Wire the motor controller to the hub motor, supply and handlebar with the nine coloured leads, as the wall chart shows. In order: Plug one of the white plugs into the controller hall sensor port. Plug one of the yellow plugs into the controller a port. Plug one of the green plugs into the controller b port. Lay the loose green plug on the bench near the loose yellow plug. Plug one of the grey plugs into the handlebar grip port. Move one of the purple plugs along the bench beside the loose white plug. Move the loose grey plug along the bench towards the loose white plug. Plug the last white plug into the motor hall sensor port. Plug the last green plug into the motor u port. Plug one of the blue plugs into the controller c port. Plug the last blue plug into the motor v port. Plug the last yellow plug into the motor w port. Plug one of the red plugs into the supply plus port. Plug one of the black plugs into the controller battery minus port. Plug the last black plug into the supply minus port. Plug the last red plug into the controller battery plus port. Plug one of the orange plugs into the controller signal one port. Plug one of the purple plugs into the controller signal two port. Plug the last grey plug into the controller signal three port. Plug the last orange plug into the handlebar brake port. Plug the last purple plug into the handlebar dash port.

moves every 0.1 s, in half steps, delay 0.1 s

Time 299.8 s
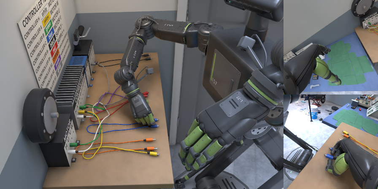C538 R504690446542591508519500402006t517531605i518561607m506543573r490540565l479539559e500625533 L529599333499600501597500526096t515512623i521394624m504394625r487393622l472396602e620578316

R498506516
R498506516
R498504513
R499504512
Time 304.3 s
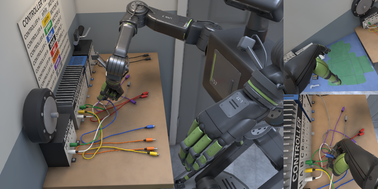C538 R447673458448579468525550583001t518535606i519557608m506545563r490542556l478542551e492604519 L529599333499600501597500526096t515512623i521394624m504394625r487393622l472396602e620578316

R459532510492462501500
R474534506496478502500
R488522504
R496506502
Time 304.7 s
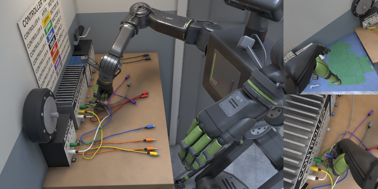C538 R439680460457577453503554584001t518535606i519557608m506545563r490542556l478542551e493608523 L528599333499600501597500526096t515512623i521394624m504394625r487393622l472396602e620578316

hold
hold
hold
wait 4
R500496503498498499500
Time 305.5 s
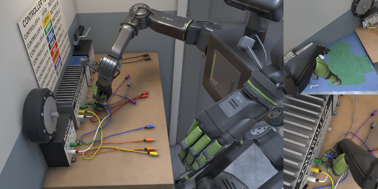C538 R439681460457577453503554584001t518535606i519557608m506545563r490542556l478542551e493608523 L528599333499600501597500526096t515512623i521394624m504394625r487393622l472396602e620578316

R495496504498496496500
R491494506499494494500
R489496505499494494500
R489496502
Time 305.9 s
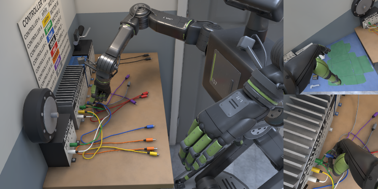C538 R438680460462578450502554584001t518535606i519557608m506545563r490542556l478542551e494608523 L528599333499600501597500526096t515512623i521394624m504394625r487393622l472396602e620578316

R490498500
R492498501
R490498503
R490496500502500501500
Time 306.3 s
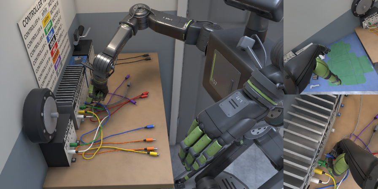C538 R435680460462578450502554584001t518535606i519557608m506545563r490542556l478542551e493608523 L528599333499600501597500526096t515512623i521394624m504394625r487393622l472396602e620578316

R493498500
R494498501500502500500
R496498502
R497496500500502497500
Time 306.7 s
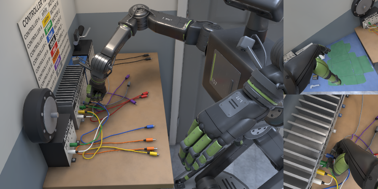C538 R433680460462578451503554584001t518535606i519557608m506545563r490542556l478542551e492609521 L528599333499600501597500526096t515512623i521394624m504394625r487393622l472396602e620578316

hold
R497498500500502500500
R497498500500502500500
R496498502500502500500
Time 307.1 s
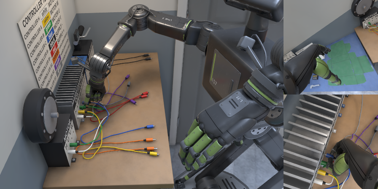C538 R433680460462579451505554584001t518535606i519557608m506545563r490542556l478542551e492609521 L529599333499600501597500526096t515512623i521394624m504394625r487393622l472396602e620578316

hold
R496498502
hold
R496498502
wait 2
R494498501
R492498501500500503500
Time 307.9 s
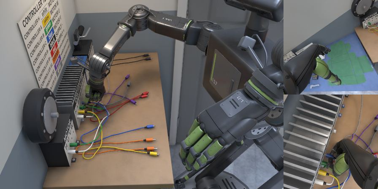C538 R433680460462579452505554584001t517535606i518557608m506545563r490542556l478542551e492609520 L529599333499600501597500526096t515512623i521394624m504394625r487393622l472396602e620578316

R489498502500502500500
R487498501500504497500
R486498500500504497500
R486498500500504497500
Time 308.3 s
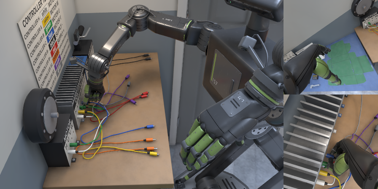C538 R432680460462579453507554584000t516535606i518557608m506545563r490542556l478542551e491609519 L529598333499600501597501526096t515512623i521394624m504394625r487393622l472396602e620578316

R483498500500506497500
R480498501
R478498499500504500500
R482498497
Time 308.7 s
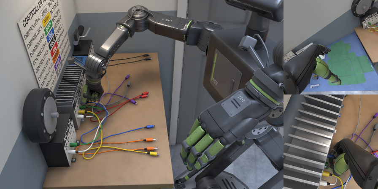C538 R430680460462580454511554584000t515536606i518558608m506545563r490542556l478542551e491609517 L529598333499600501597501526096t515512623i521394624m504394625r487393622l472396602e620578316

R482496497500502500500
R482496497
R487496498499498502500
R493498500499494504500
